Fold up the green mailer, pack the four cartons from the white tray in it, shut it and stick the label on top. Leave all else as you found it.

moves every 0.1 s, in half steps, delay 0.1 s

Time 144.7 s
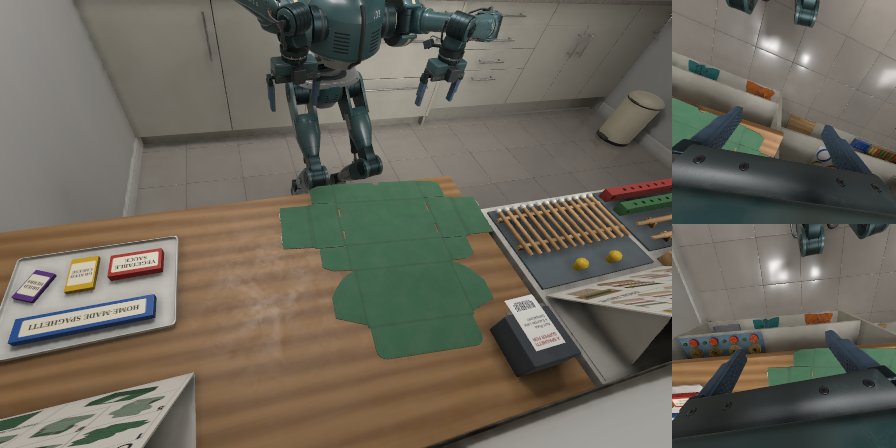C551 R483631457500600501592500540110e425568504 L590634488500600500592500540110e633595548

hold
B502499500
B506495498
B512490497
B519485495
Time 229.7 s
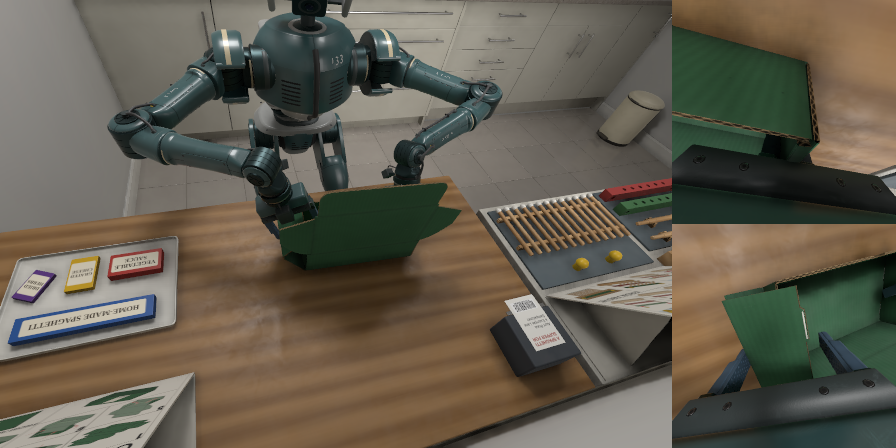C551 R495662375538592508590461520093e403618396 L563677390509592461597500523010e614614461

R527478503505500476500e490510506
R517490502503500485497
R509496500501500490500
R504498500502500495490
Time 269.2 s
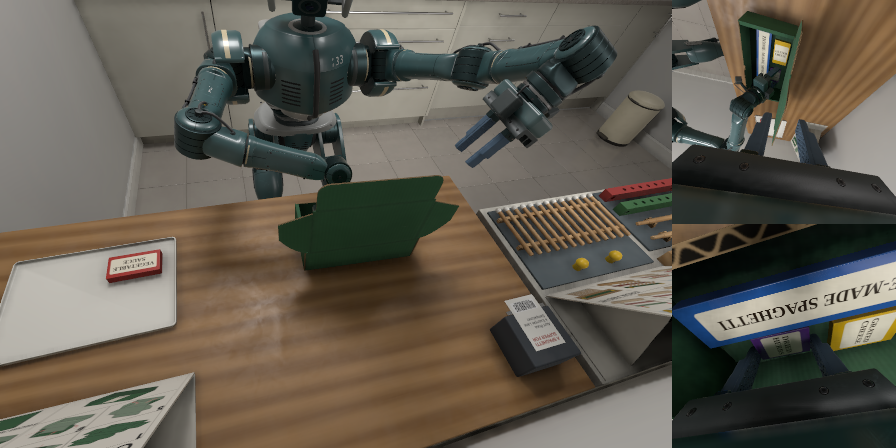C551 R518679369508593464598500522068e440608389 L569594370447584490522502403035e589584441

hold
R500500500500500500512
hold
hold
hold
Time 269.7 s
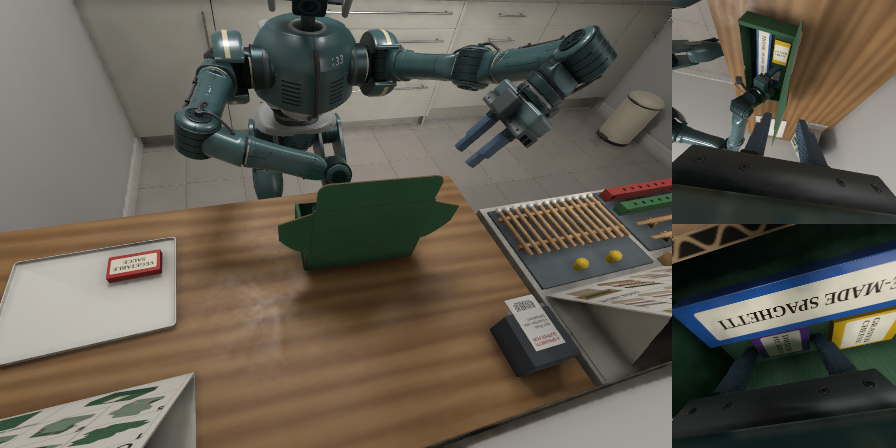C551 R518679369508593464598500522080e440608389 L569594370447584490522502403035e589584441

R500476500
R500434500
R496400500e485442506
R492392502
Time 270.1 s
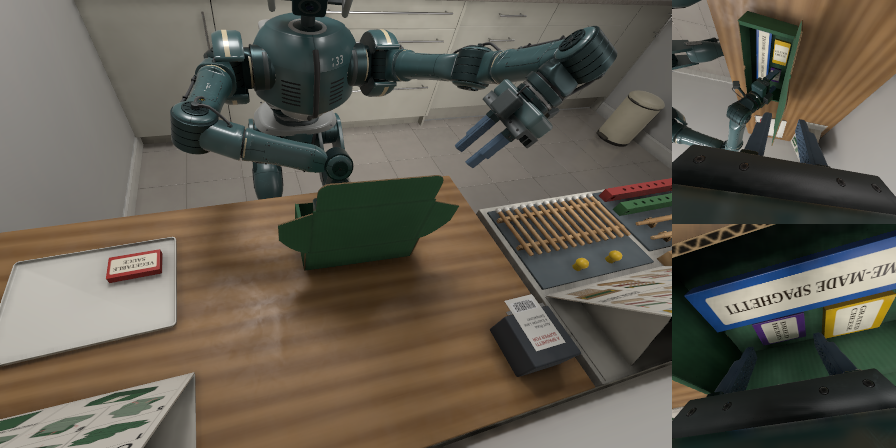C551 R518669369508593463598500522080e440605389 L569594370447584490522502403035e589584441

R473410501502502499500
R441442501503508498500
R415470499505518497500
R406490500507530496500
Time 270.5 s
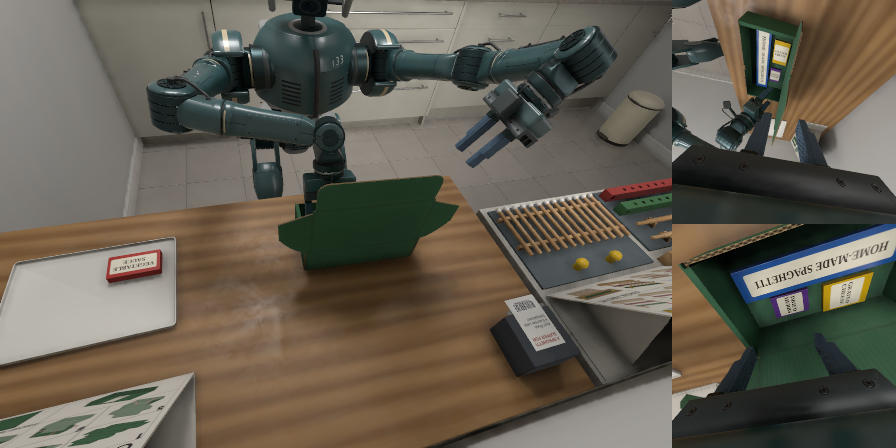C551 R506652370508593465599498516080e427595392 L569594370447584490522502403035e589584441

R404500501509536495500
R404504501509538495500
R403504499511540496500
R403504499511540496500e422502528
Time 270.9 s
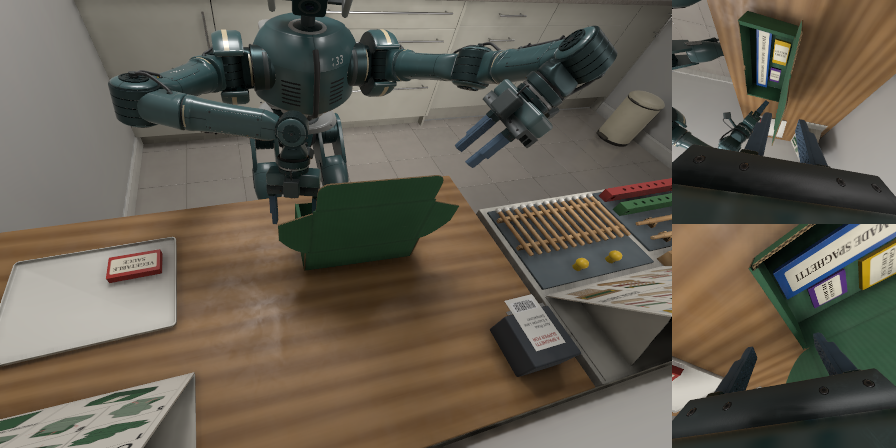C551 R486653370502595470599494487080e410596395 L569594370447584490522502403035e589584441

R403502495509538495500
R405502489509538495500
R405502482511538496500
R406502479511538496500
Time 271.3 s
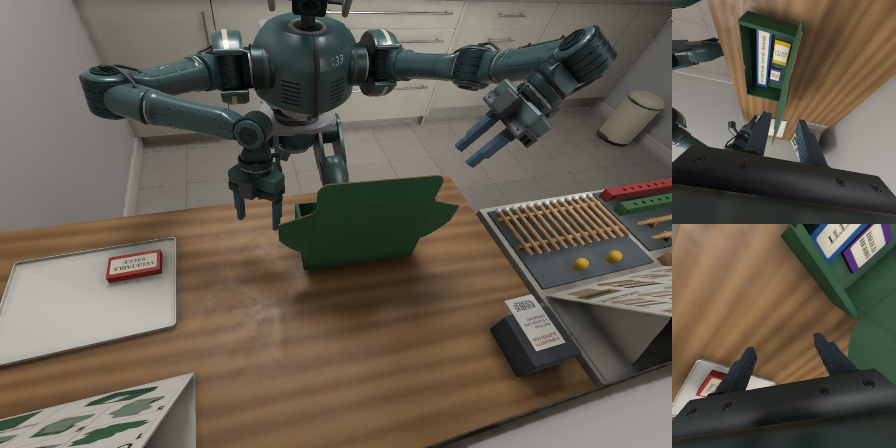C551 R465653368498597477591492460080e394598403 L569594370447584490522502403035e589584441

R407502476509540495500
R407502476509540495500
R407502476510538494500
R405504477510538494500e460510536
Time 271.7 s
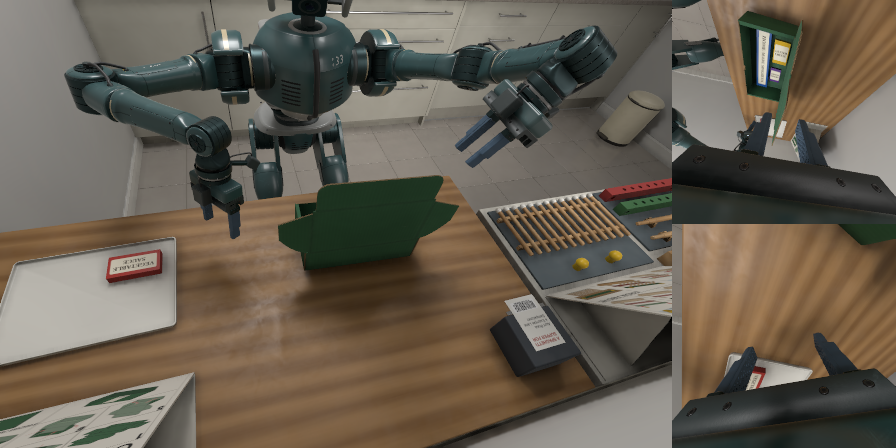C551 R445653363497599485575492435080e383602411 L569594370447584490522502403035e589584441

R405504477509538495500e465504536
R407502476509540495500e468506534
R407502476509540495500
R407502476510538497500
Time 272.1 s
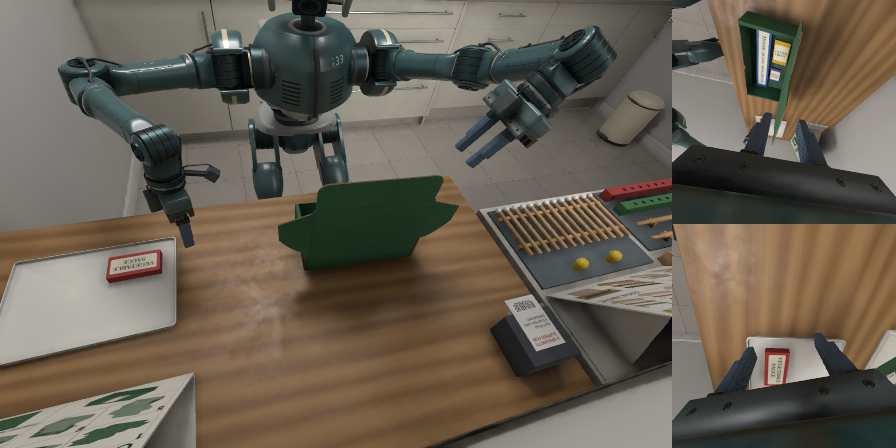C551 R425654359498600492553495415080e376604418 L569594370447584490522502403035e589584441

R407502476509538495500
R407502476510538494500
R427502484507530496500
R464502493
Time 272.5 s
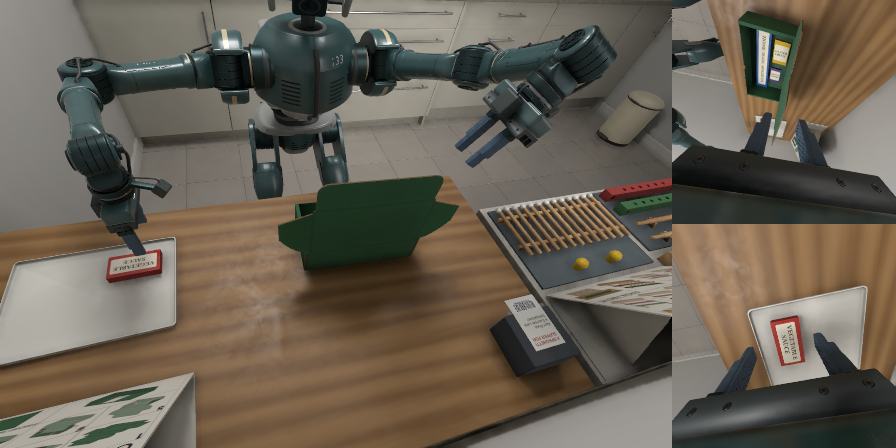C551 R406655354501600500529499404080e373606422 L569594370447584490522502403035e589584441

hold
R502500499500500500500
hold
hold
R489534492
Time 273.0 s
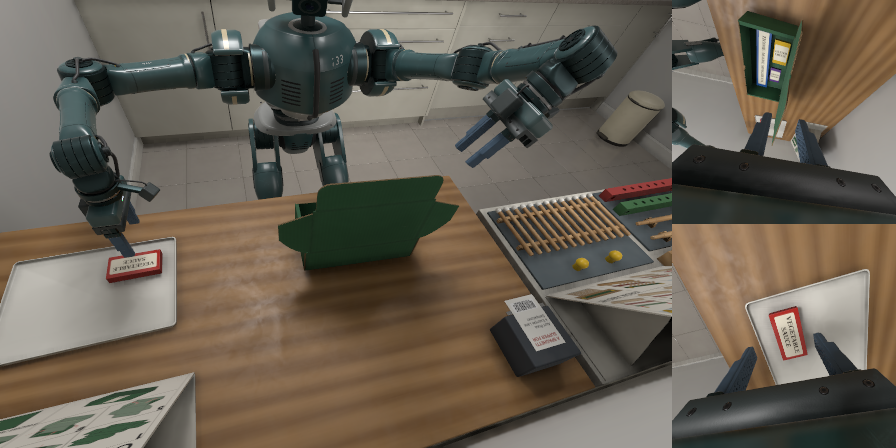C551 R406655354501600500527500404080e373606422 L569594370447584490522502403035e589584441

R479570487501498502500
R477588488501496502500
R485584490
R493572495500498500500
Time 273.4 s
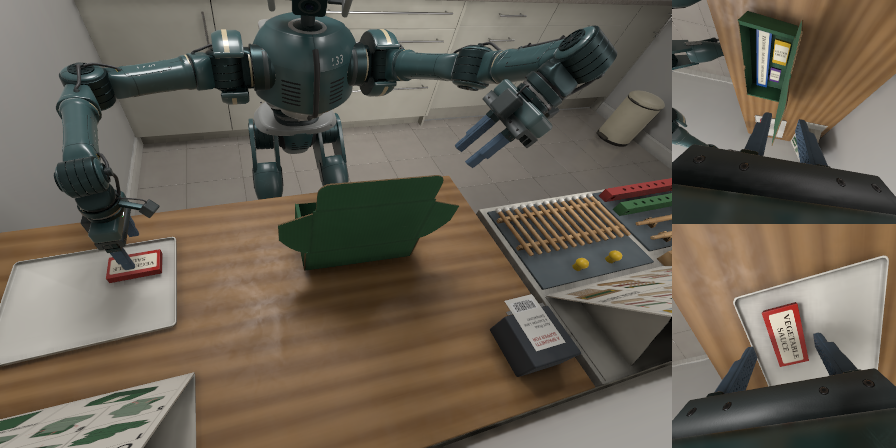C551 R402669352500600500529500404080e373610421 L569594370447584490522502403035e589584441

R497554499
R500528500
hold
R500500500
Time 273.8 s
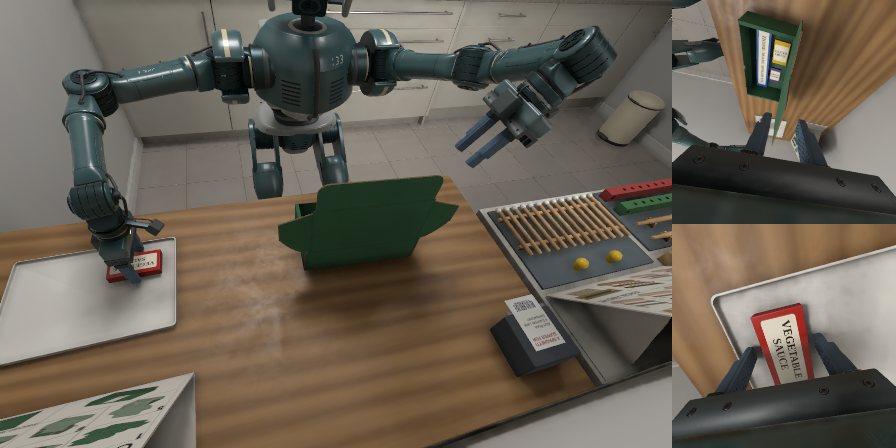C551 R401678352500600500529500404080e374611420 L569594370447584490522502403035e589584441

R500500500500500500469
hold
hold
hold
